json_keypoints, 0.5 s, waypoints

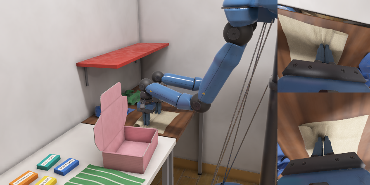R 546 -53 18, 2 0 -100, -100 -1 -2, 10. L 544 126 18, 2 0 -100, 100 1 2, 6. Base. Camera -23 1369 642, 42 -86 -31, -90 -42 -5
{"right": {"points": [542.9, -53.1, 138.4, 560.7, -52.9, 18.7, 530.9, -53.1, 18.0]}, "left": {"points": [542.0, 126.7, 138.4, 557.4, 126.3, 18.7, 531.4, 126.1, 18.1]}, "base": [0.0, 0.0, 0.000]}

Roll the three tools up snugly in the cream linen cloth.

{"right": {"points": [535.6, -53.0, 139.3, 557.0, -52.7, 20.1, 525.2, -53.0, 18.6]}, "left": {"points": [534.5, 126.6, 138.6, 557.4, 126.3, 19.6, 522.6, 126.1, 18.0]}, "base": [-0.3, 0.0, 0.000]}
